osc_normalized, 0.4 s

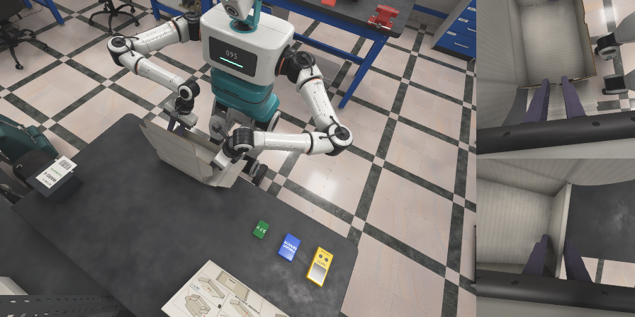R 419 -127 36, 33 -24 -91, 0 -97 26, 30. L 442 107 71, 1 -42 -91, -100 1 -1, 24. Base. Camera 809 375 847, -48 -22 -85, -50 86 6

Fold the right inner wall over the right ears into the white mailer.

[0.017, 0.000, -0.058, 0.320, -0.013, 0.035, 0.54, 0.000, 0.000, 0.000, 0.000, 0.000, 0.000, 0.61, 0.000, 0.000, 0.000]
